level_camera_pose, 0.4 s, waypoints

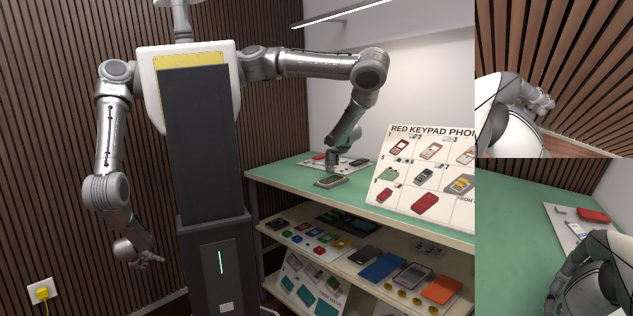R 373 438 1289, -21 98 3, 2 -3 100, 1, tips 18 37 122, 19 63 124, 7 47 74, -11 45 66. L -434 696 1115, 57 66 50, 81 -36 -46, 104, tips 9 10 133, 25 -112 135, 6 -113 135, -11 -113 131. Base. Camera 1319, -3 25 97, 99 11 0
R593609572479598503502497600001t500500500i500500500m500500500r500500500 L391674529557566550581464454104t500500500i500500500m500500500r500500500 B500500500

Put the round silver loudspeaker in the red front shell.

R598609563492600503504497600000t500501499i500498499m500500501r500500501
